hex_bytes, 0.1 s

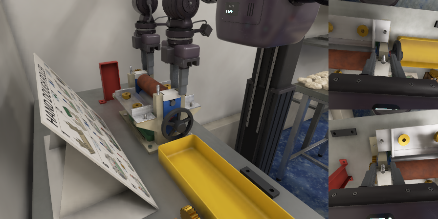R -59 216 708, 0 100 0, 48 0 -88, 31. L 37 216 533, 0 100 0, 48 0 -88, 31. Base. Camera 391, 0 47 88, 100 1 0

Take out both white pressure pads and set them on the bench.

8078017B8800800800CFE7FB7FF7BE800800800CFE800800800
